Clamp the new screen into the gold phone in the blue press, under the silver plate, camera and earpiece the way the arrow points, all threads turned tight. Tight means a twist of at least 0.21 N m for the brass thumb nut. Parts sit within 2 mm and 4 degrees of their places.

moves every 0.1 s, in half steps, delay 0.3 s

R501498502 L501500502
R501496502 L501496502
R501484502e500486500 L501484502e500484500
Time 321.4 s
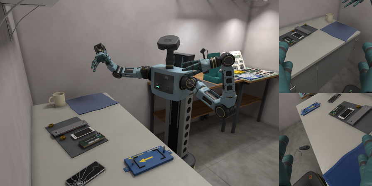C521 R431572575523548415405530492111t519434631i519566631m481566631r481434631e450605660 L564562500407530521521497598111t519566631i519434631m481434631r481566631e628621492

R503468501e500470500 L501468502e500470500
R504452502e499454498 L502452503e500454500
R502440503e498446494 L504440502e503442498
R501442502e498448494 L504442502e504442500
R501444502e498448494 L501444502e503444501
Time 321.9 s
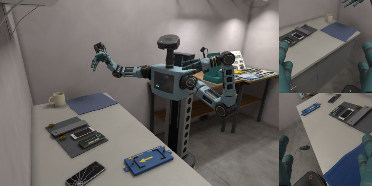C521 R431569575523548415405530492111t519434631i519566631m481566631r481434631e450600659 L564559500407530521521496598111t519566631i519434631m481434631r481566631e628616492

R501444502e498448497 L501444502e500446500
R501446502e500446500 L501446502e500448500
R501448502e501448502 L501450502e498452501
R501448502e500448500 L501448502e500450500
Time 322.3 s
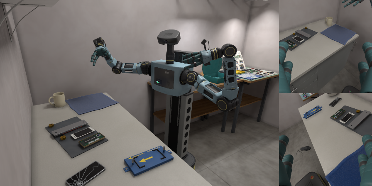C521 R431558575523548415405530492111t519434631i519566631m481566631r481434631e450591658 L564548500407530521521496598111t519566631i519434631m481434631r481566631e628606492

R501448502e500450500 L503448501e500450500
R501450502e500450500 L503450501e500450500
R502454503e501452502 L501454502e498456501
R502462503e503458508 L501464502e494466502
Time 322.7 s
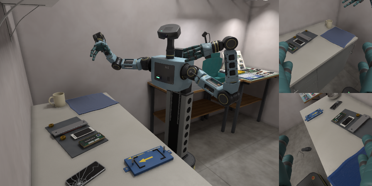C521 R431549575523548415405530492111t519434631i519566631m481566631r481434631e450581658 L564539500407530521521496598111t519566631i519434631m481434631r481566631e628597492

Re504472510 L502478503
R503490501
R503498501
hold
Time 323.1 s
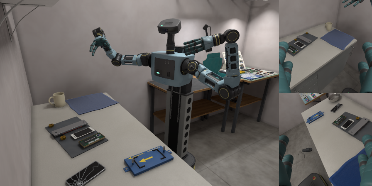C521 R431541575523548415405530492111t519434631i519566631m481566631r481434631e450574660 L564532500407530521521496598111t519566631i519434631m481434631r481566631e628590492

hold
hold
B501500501
B503500507
B506499516
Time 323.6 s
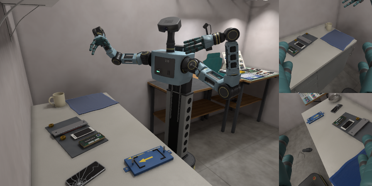C521 R431541575523548415405530492111t519434631i519566631m481566631r481434631e450573660 L564531500407530521521496598111t519566631i519434631m481434631r481566631e628590492

B509499526
B513499536
B516499544
B519499552
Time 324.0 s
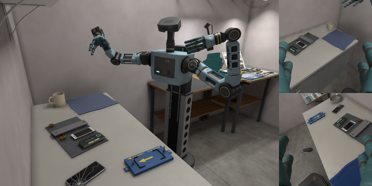C521 R431541565528548416406530486111t519434631i519566631m481566631r481434631e446573653 L568531498406530516515496599111t519566631i519434631m481434631r481566631e631590494

B522499559
B525499565
B526499570
B527499575
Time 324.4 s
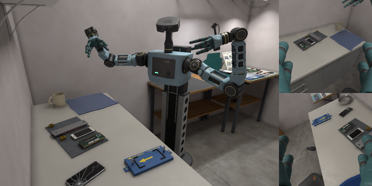C521 R432541542539548421409530473111t519434631i519566631m481566631r481434631e434573628 L577531494405530502501496600111t519566631i519434631m481434631r481566631e641590499

B529499578
B530499580
B530500580
B529500580
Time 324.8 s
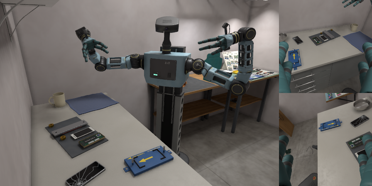C521 R440541505556548432417530453111t519434631i519566631m481566631r481434631e423573590 L592531491406530481479496598111t519566631i519434631m481434631r481566631e653590510

B529499578
B528499575
B526499571
B524499566
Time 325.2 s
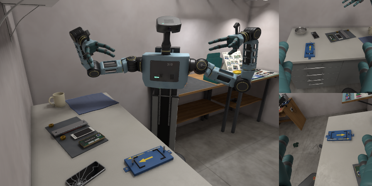C521 R459541468571548448431530434111t519434631i519566631m481566631r481434631e421573546 L610531491414530459456496590111t519566631i519434631m481434631r481566631e664590525

B522499560
B520499553
B517499546
B513499537
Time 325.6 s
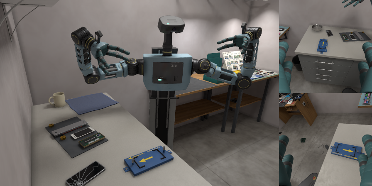C521 R481541441580548463446530422111t519434631i519566631m481566631r481434631e428573510 L624531495424530442439496579111t519566631i519434631m481434631r481566631e670590539

B510499528
B507499518
L498498504 B503500509
hold
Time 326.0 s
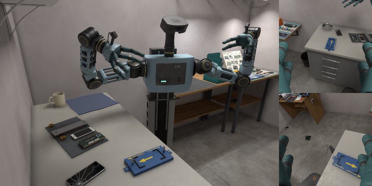C521 R496541428584548473455530416111t519434631i519566631m481566631r481434631e435573491 L631531498431530434430496571111t519566631i519434631m481434631r481566631e672590548

hold
hold
hold
hold
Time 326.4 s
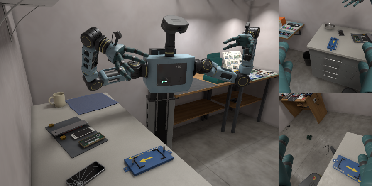C521 R498541427584548474457530415111t519434631i519566631m481566631r481434631e436573488 L632531499432530432429496570111t519566631i519434631m481434631r481566631e672590549

hold
hold
hold
E491501
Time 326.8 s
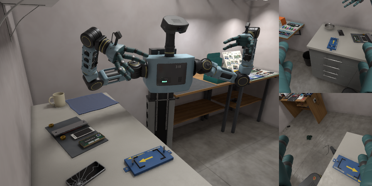C521 R498541427584548474457530415111t519434631i519566631m481566631r481434631e436573488 L632531499432530433429496570111t519566631i519434631m481434631r481566631e672590549

E469504
E438508
E406513
E379517
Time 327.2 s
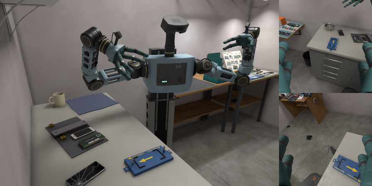C521 R498541427584548474457530415111t519434631i519566631m481566631r481434631e436573488 L632531499432530432429496570111t519566631i519434631m481434631r481566631e672590549

E359519
E349521
E350521
E361519
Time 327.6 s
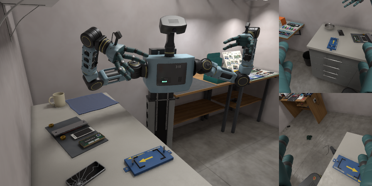C521 R498541427584548474457530415111t519434631i519566631m481566631r481434631e436573488 L632531499432530432429496570111t519566631i519434631m481434631r481566631e672590549

E381516
E409512
E443508
hold
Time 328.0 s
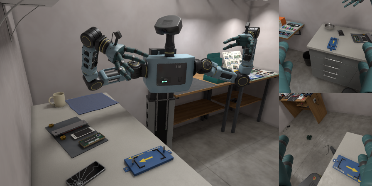C521 R498541427584548474457530415111t519434631i519566631m481566631r481434631e436573488 L632531499432530432429496570111t519566631i519434631m481434631r481566631e672590549

hold
hold
hold
hold
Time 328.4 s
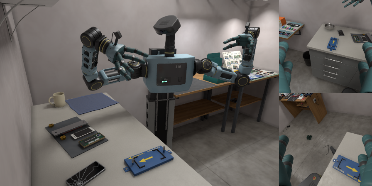C521 R498541427584548474457530415111t519434631i519566631m481566631r481434631e436573488 L632531499432530432429496570111t519566631i519434631m481434631r481566631e672590549

hold
R496508499508510499500t500503500i500497500m500497500r500503500
R491520492518520500500t500512500i500488500m500488500r500512500
R483536486533534501500t500512500
R478546482543546499500t500511500i500489500m500489500r500511500
R472556480551558498500t500511499i500490499m500490499r500510499
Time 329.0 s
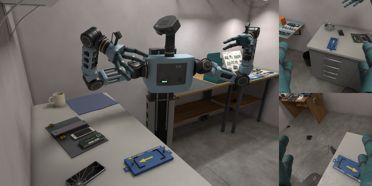C521 R498542427583548473454533417111t519436631i519564631m481564631r481436631e435573489 L632531499432530432429496570111t519566631i519434631m481434631r481566631e672590549

R468562479555566496500t500509500i500490500m500490500r500510500
R464566481555570496500t500509501i500486501m500486501r500514501
R462568484553572495500t500503500i500496500m500496500r500504500
R457570486550574492500t500511499i500484499m500484499r500516499
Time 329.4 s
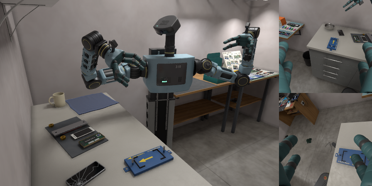C521 R493552422573558462432554451078t519454631i519548631m481548631r481452631e432572495 L632531499432530433429496570111t519566631i519434631m481434631r481566631e672590549

R455570489547576490500t500499499i500502499m500502499r500498499
R454568493545578490500t500497500
R451568496541580487500
R450568501537582486500
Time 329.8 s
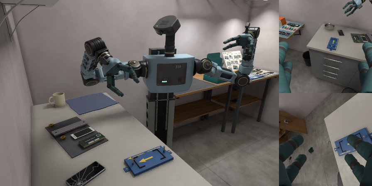C521 R486563419558567454424564497059t519462631i519537631m481537631r481463631e428570502 L632531499432530433429496570111t519566631i519434631m481434631r481566631e672590549

R448568504536584485500
R446566510531584484500
R446566512528586484500
R445564517524586483500
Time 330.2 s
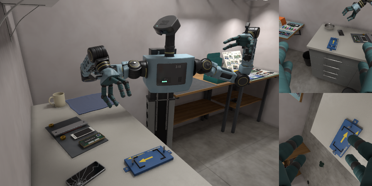C521 R476578418537577448445564554070t519457631i519543631m481543631r481457631e425567509 L632531499432530433429496570111t519566631i519434631m481434631r481566631e672590549

R444564521520586482500
R443562525515588481500
R442560530511588480500
R444558534507588479500e499472538
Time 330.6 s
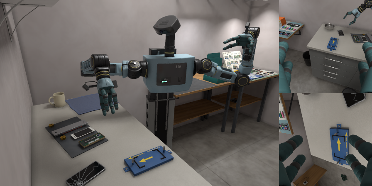C521 R466590420517582446488556582070t519457631i519544631m481544631r481456631e424562517 L632531499432530433429496570111t519566631i519434631m481434631r481566631e672590549

R444556539503588477500e502474535
R447554545501588477500
R448550550496588476500
R450548555493588476500
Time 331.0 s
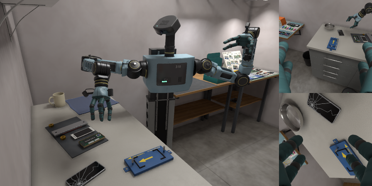C521 R457599424500584446533551579070t519457631i519544631m481544631r481456631e424556524 L632531499432530433429496570111t519566631i519434631m481434631r481566631e673590549

R450546557490588474500
R455546561487586471500
R458548564484584472500
R466560557486572476500
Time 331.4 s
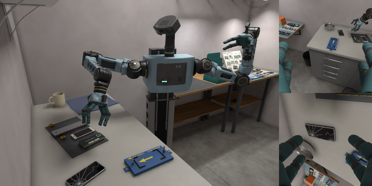C521 R447608433484584448576545548070t519457631i519544631m481544631r481456631e425551531 L632531499432530433429496570111t519566631i519434631m481434631r481566631e672590549

R475572546490556481500
R486574530493534489500
R493564515497516495500
R498540506
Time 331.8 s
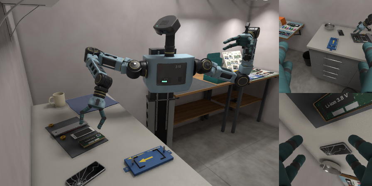C521 R439618443472583451594533503070t519457631i519544631m481544631r481456631e426548536 L632531499432530433429496570111t519566631i519434631m481434631r481566631e672590549

R500518503
hold
hold
hold
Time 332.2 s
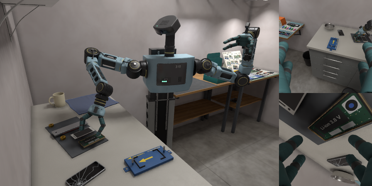C521 R438628446470583452595529492070t519457631i519544631m481544631r481456631e425550534 L632531499432530433429496570111t519566631i519434631m481434631r481566631e672590549

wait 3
R499498502
hold
hold
R499498507506516487500
R500500510513532472500
R499508507524556452500
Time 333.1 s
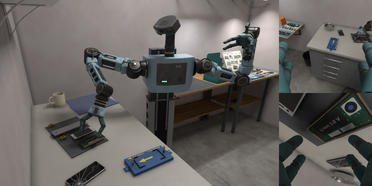C521 R438628446470583453595529491070t519457631i519544631m481544631r481456631e425550534 L632531499432530432429496570111t519566631i519434631m481434631r481566631e672590549

R499520504534574443500
R499528502541588441500
R500536500545588446500
R500544500536568462500
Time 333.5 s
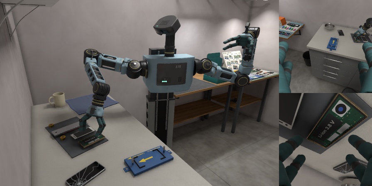C521 R438631447483595475591506460070t519457631i519544631m481544631r481456631e424553531 L632531499432530432429496570111t519566631i519434631m481434631r481566631e672590549

R502548501523540478500
R500536503512518492500
hold
hold
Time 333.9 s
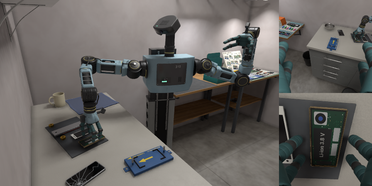C521 R438638447499600498571499430070t519457631i519544631m481544631r481456631e423561521 L632531499432530433429496570111t519566631i519434631m481434631r481566631e672590549

hold
hold
Rt500506500i500494500m500494500r500506500
Rt500501500i500497500m500497500r500503500
Rt500506500i500489500m500489500r500511500
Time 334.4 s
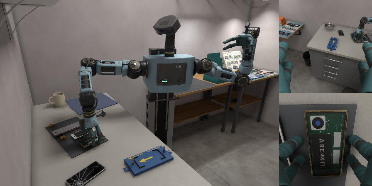C521 R438640448500600500569500428070t519457631i519543631m481543631r481456631e423562519 L632531499432530432429496570111t519566631i519434631m481434631r481566631e672590549

Rt500505500i500495500m500495500r500505500
Ri500495500m500495500r500505500
Rt500505500i500499500m500499500r500501500
Rt500504499i500492499m500492499r500508499
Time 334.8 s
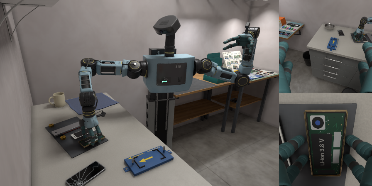C521 R438640448500600500569500428057t519463631i519536631m481536631r481463631e423562519 L632531499432530432429496570111t519566631i519434631m481434631r481566631e672590549

Rt500510498i500483497m500483497r500517497
Rt500515497i500474494m500474494r500525494
hold
R500494503
R502476501500498500500r500524495
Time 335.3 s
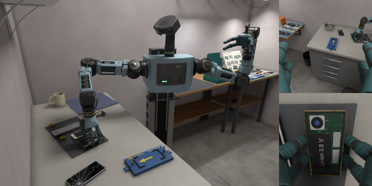C521 R438640448500600500569500428053t519465631i519534631m481534631r481465631e423562519 L632531499432530433429496570111t519566631i519434631m481434631r481566631e672590549

R507454498500488500500
R523430491500458500500
R544418482500426500500
R571430468500400500500
R591454456500386500500
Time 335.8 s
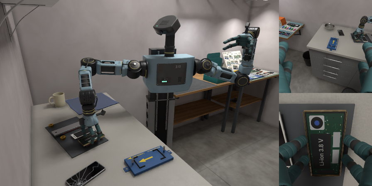C521 R439633447500600500576500434053t519465631i519534631m481534631r481465631e423562520 L632531499432530432429496570111t519566631i519434631m481434631r481566631e672590549

R604478449500380500500
R611492447500378500500
R614498446500378500500e541562407
R617498446498376499500e553550401
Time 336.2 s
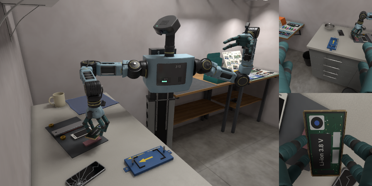C521 R452624441500600500599500485053t519465631i519534631m481534631r481465631e425569510 L632531499433530432429496570111t519566631i519434631m481434631r481566631e672590549

R615498445498376499500
R615498445500378500500
R615498445500378500500
R615500445498378499500
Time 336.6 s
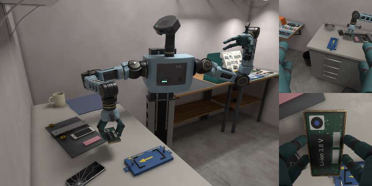C521 R474624430500600500576500565053t519465631i519534631m481534631r481465631e433579494 L632531499433530432429496570111t519566631i519434631m481434631r481566631e672590549

R614500446498378499500
R610506448497380500500
R598528454497390500500
R580550462498408499500
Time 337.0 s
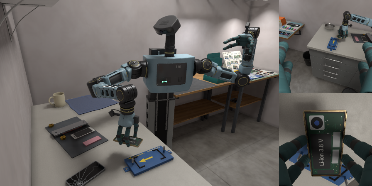C521 R495624419500600501511499599053t519465631i519534631m481534631r481465631e448583478 L632531499433530432428496570111t519566631i519434631m481434631r481566631e672590549

R548562477498440499500
R520560491
R503542500
hold
